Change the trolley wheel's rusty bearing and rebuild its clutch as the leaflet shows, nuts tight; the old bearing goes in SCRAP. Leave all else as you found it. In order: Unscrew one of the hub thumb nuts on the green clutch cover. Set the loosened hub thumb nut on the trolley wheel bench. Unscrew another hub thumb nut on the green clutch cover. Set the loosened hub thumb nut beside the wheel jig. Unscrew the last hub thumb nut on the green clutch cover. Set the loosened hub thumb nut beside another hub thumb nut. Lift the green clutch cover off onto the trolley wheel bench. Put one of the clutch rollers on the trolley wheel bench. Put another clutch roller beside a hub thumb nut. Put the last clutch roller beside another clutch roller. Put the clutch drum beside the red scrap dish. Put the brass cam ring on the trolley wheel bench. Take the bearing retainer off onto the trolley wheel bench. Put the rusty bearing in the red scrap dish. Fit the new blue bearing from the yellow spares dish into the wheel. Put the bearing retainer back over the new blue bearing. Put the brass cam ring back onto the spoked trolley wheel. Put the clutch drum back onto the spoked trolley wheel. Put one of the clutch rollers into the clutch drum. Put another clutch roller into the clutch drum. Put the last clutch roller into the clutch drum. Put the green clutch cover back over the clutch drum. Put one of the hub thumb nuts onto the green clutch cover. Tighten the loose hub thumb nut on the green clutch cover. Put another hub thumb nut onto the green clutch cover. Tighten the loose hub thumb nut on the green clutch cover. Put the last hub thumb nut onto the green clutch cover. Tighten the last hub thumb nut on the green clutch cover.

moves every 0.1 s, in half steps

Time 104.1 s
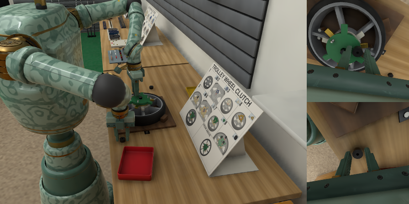C530 R466668456500600500600500503032e469576394 L478645515500600500475500597030e474552576

L500498500500604500500
L498498499500604500500
L498500499500602500500
L500500500500602500500
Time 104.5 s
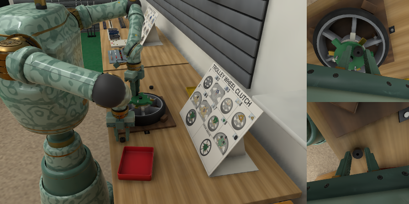C530 R466668456500600500600500503032e469576394 L478645514500600500550500587030e474555578

L500500500500602500500
L500498500500602500500
L500500500500602500500
L500500500500602500500
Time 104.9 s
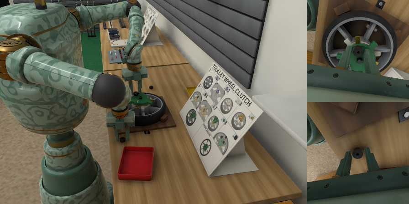C530 R466668456500600500600500503032e469576394 L478646515499600500596501529030e473558579

L498498499501602498500
L498498499501602498500
L500500500500602500500
L499500502500602500500
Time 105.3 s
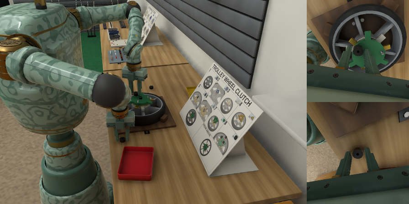C530 R466668456500600500600500503032e469576394 L478646515500600500589500455030e473561580

L500500500500602500500
L500498500500596500470
L498500499500564500500
L498500499498522499500
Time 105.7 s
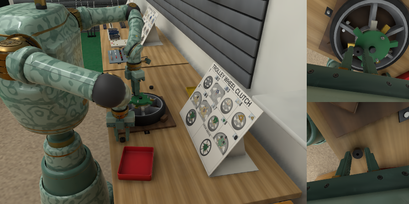C530 R466668456500600500600500503032e469576394 L478645515500600500551500414022e472563581

L498500499498464499500
L498500499500418500500
L498498499500398500500
L498498499500396500500
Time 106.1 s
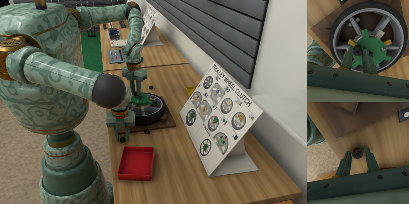C530 R466668456500600500600500503032e469576394 L478645515500600500590500456022e472562581

L498498499500396500500
L497498501499394502500
L497498501499394502500
L497498501500396500500
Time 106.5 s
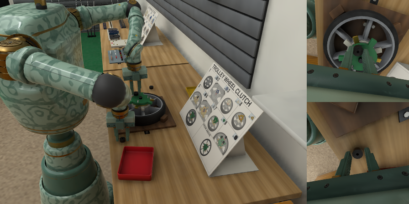C530 R466668456500600500600500503032e469576394 L478645515500600500597500523022e473559580

L496498500500396500500e503480493
L496498500499394502500
L496498500499394502500
L496498500499396502500
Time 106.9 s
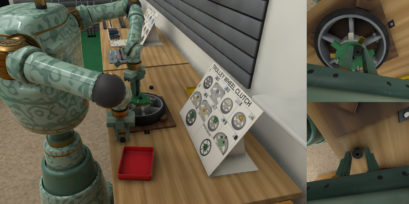C530 R466668456500600500600500503032e469576394 L478645515500600500544500590022e474556578

L496498500499394502500
L496496500499394502500
L496496500499396502500
L496496500499396502500
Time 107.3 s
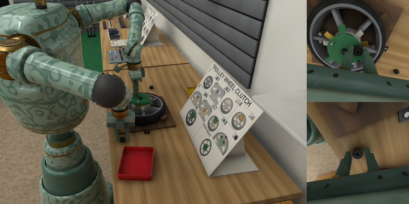C530 R466668456500600500600500503032e469576394 L478645515500600500468500595022e474553577

L496496500499396502500
L496496499500402500500
L496492499500438500500
L496490499
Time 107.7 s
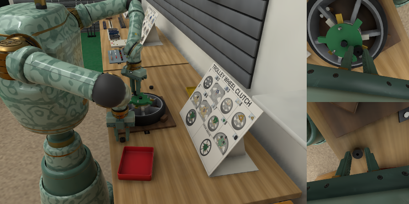C530 R466668456500600500600500503032e469576394 L478644515500600500422500563022e474549575

L496484500
L496482500500500500500
L498488499
hold
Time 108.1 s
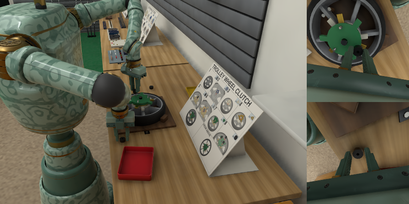C530 R466668456500600500600500503032e469576394 L478642515500600500422500563022e473548575

hold
hold
hold
hold
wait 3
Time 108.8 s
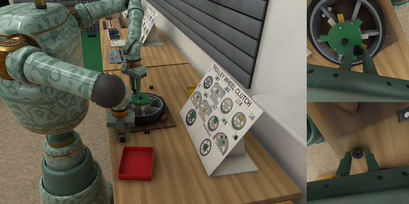C530 R466668456500600500600500503032e469576394 L478642515500600500422500563022e474548575

R500484500 L503486520500518500500
R499466502 L506474545500540500500
R501438509500502500500 L511482580500556500500e448518589
R505418519 L516500605500564500500e428548611
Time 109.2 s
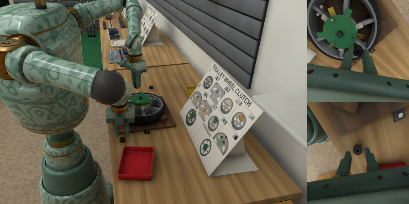C530 R466661456500600500600500503032e470571393 L479638524500600500441500580022e467548586

R515412543499504502500 L519514620500568500500e413562610
R524418570499506502540 L520520622503568499500e409554593
R529432589500506500540 L520522624503568499500e414536571
R531450601500504500540 L519522621503570499500
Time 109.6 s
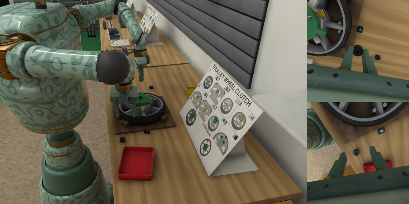C530 R471644470500600500600500499071e473562402 L484642550500600499487501599022e449559607

R535466606500504500532 L519522621502570501500
R536480609500504500500 L520524622502568501500
R536492611500504500500 L521526620501570498500
R535500608501504498500 L519534615501568498500
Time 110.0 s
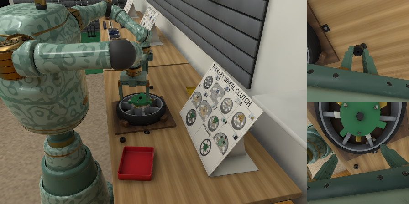C530 R478639493499600499600501496103e475562424 L488647576500600499538501592022e434564615

R529514591501504498500 L514556594503560499500
R523528567 L511578565503548499500
R514538536503502499500 L506578533501532498500
R505540509 L503566508501518498500e526512489
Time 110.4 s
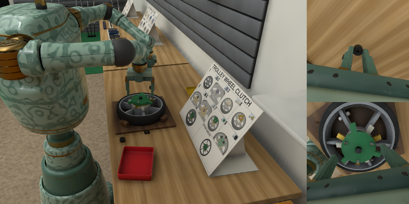C530 R483644508499600499600501494103e473567440 L490662591499600499568501573022e434568615

R501534498 L501548498
R499524497 L501532498501502498500
R501512498 L498516499
L498508499
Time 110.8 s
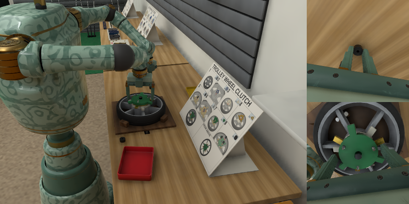C530 R483649508500600500600500494103e473570440 L490668591500600500571500571022e437570613

hold
R500500500
L498508499500500500510
hold
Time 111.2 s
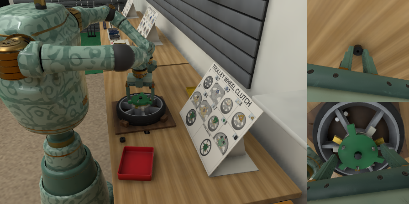C530 R483649508500600500600500494103e473570440 L490668591500600500571500571022e437570613

hold
hold
hold
hold
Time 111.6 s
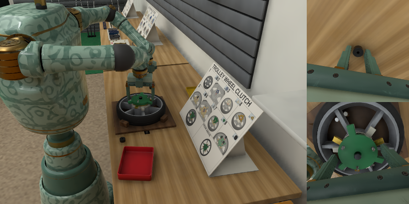C530 R483649508500600500600500494103e473570440 L490670591500600500571500571032e438570613

hold
R500500500500500500460
R498500499500500500460
R498500499500500500460
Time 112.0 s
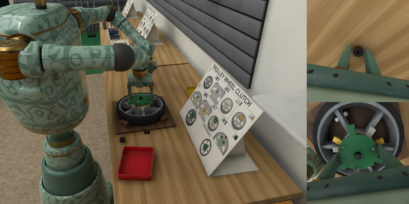C530 R483649508500600500600500494089e473570440 L490670591500600500571500571032e438570613

R498500499500500500490
R500500500500500500490
R500500500500500500490
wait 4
R498486499 L500484500
R500474500 L499464497500506500500
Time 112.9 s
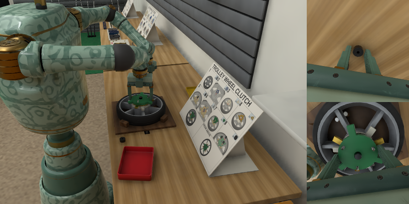C530 R483648508499600500600501494089e473570440 L490668591500600500571500571032e437570613

R500468500 L497432486500536500500
R502464494 L494408465500568500500
R511462468 L488418428502586501500
R522464433 L483442392502592501493
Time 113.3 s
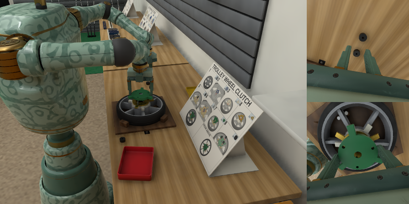C530 R484641506500600500600500494089e474565437 L489653583500600500593500536032e432566615

R533478401500500500500 L483460370502590501500
R541494381 L480470365500588500495
R542506372 L478474366499584502500e576486459
R543510371 L476476366499584502500e585486448
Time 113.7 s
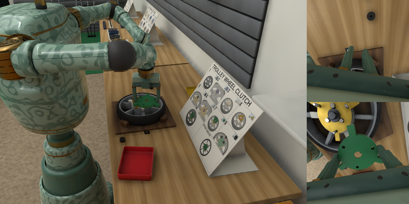C530 R492639482500600501600500494089e475561415 L485645555500600500596500471022e445564609

R543514371 L478476366500584500500e590486435
R543516371 L478478365500586500497
R543516371 L478484365500586500500
R542514372 L480494367499584502500
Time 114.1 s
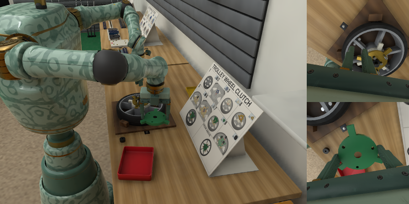C530 R502642454500600501600501494089e470561394 L481641526500600501560500420019e465562592

R542516372 L481510385497574501500
R542516372 L484526410497560501500
R541516374498500499500 L492536450498534499500
R541516374 L498540482
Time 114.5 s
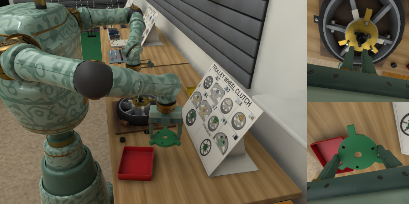C530 R511645427500600501600500494089e463562380 L477646507500600501520501402019e476567575

R542518372 L500534500
R540522378 L499524502
R535546396
R526572418
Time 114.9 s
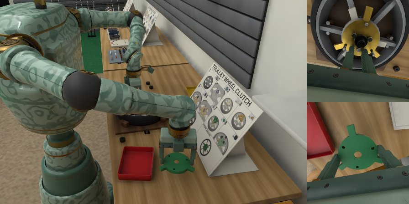C530 R519650404500600501600500494089e459567374 L477651507500600500520500402019e476571575

R514580454 L500500500
R504570484
R500552500
R499534504498500499500
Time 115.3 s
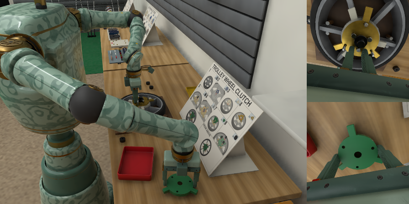C530 R521667395500600500600500494089e460577377 L478651507500600500520500402019e476571575

R499516504
hold
hold
R499502502501500498512
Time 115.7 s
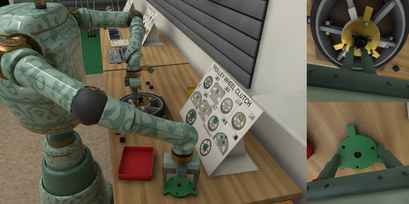C530 R521669395499600500600501494089e461578378 L478651507500600500520500402019e476571575

hold
hold
hold
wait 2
L498498499500500500481
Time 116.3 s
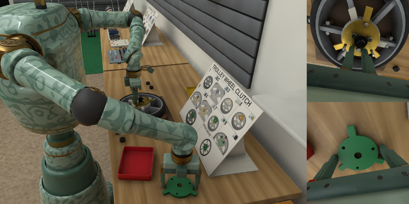C530 R521669395500600500600500494101e460578378 L478651507500600500521500402019e476571575

hold
hold
L499500502
hold
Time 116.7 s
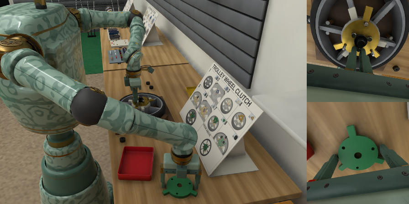C530 R521669395500600500600500494101e460578378 L477651507500600500520500402008e476571575

hold
hold
R500482500 L498484499
R499462502500506500500 L498468499
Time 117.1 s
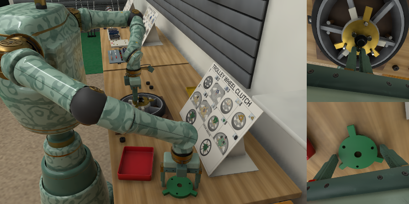C530 R522667395500600500600500493101e460577377 L477649507500600500520500402008e476570575

R497432512500538500500 L500460500
R492412527500572500500 L502458507
R482418562500594500500 L505458536
R471440596499602502473 L509462570
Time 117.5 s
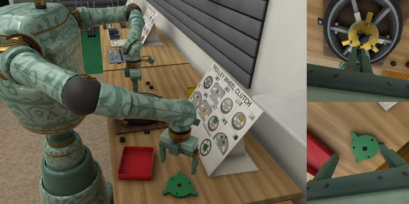C530 R520652402501600500587500451101e459568374 L478641510500600500521500402008e474564579

R464462619499600502500 L516482601
R463476627500596500468 L519504620
R462482629500594500500 L520522624
R460482628500594500487 L519532621
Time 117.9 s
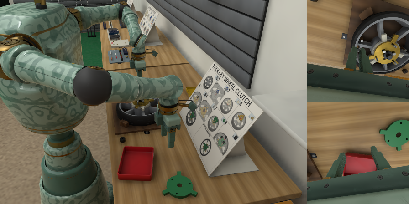C530 R511645431500600499524499403048e463565380 L483642537500600499521499402008e459564599

R458482628502594501500 L519540620
R460482628502594501487 L519546615
R461482626500594500500 L516566595
R461482625500594500488 L512584567e481524510
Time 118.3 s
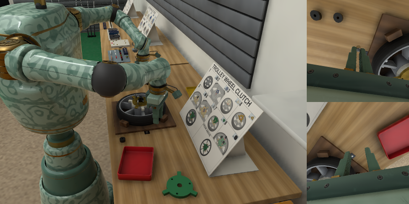C530 R502642459500600499456499410023e470568394 L486654559499600500520500402008e444569609

R461484625502594501500 L508584535e501524498
R461486626502594501497 L502570512e510524491
R459490626500592500500 L500550500e513518490
R459492626500592500500 L499532497
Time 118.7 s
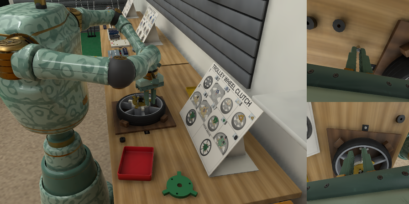C530 R494639486500600499409500459020e475572414 L487668562500600500520500402008e446574608

R460496628500594500500 L499516497
R461500625500592500500
R467514605500582500500
R473528580501566498500
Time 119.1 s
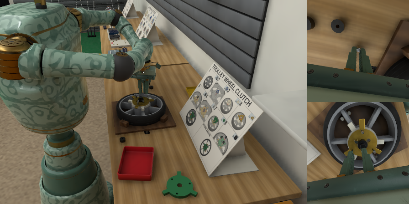C530 R487640508499600499401500515020e472578438 L487669562500600500520500402008e447575607

R485538544503538499500
R495540513
R501534498
R501524498
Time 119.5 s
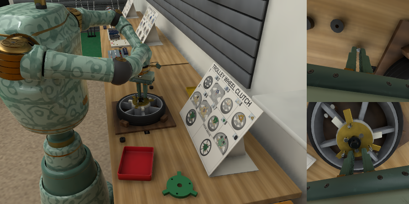C530 R485649514500600500405500532020e470584444 L487669562500600500520500402008e447575607

R501512498
hold
hold
hold
L500502500
